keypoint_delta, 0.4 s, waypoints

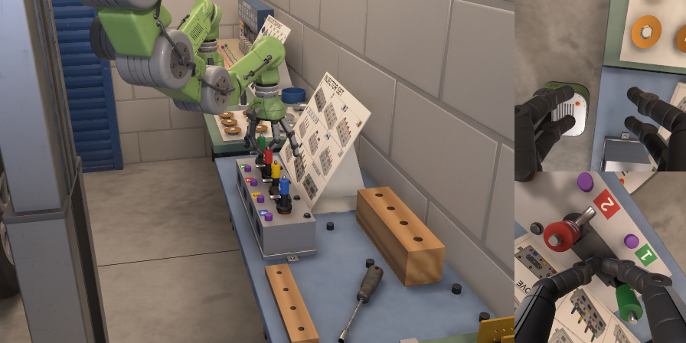R 17 541 1356, 0 100 0, -88 0 48, 0, tips 20 -4 146, 18 7 146, -18 73 147, -18 -74 147. L -153 484 1638, 0 100 0, 96 0 27, 55, tips 18 36 147, 18 -36 146, -18 -36 147, -18 37 146. Base. Camera 682, -1 41 91, 100 2 0

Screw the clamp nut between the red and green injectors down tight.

R485500501503500520494500479t498494501i500502501m500500500 L500500500495501500504501502t500500499i500500500m500500500r500500500 B500500500
